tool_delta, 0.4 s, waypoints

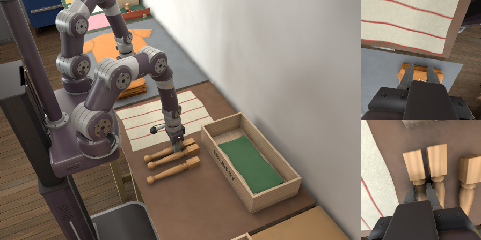R -88 1102 1058, 0 100 0, 40 0 -91, 29. L -303 942 1398, 0 100 0, -93 0 -38, 35. Base. Camera 1923, -4 66 75, 100 6 0

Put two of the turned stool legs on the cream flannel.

R500500500500500500499 L500500500 B500500500
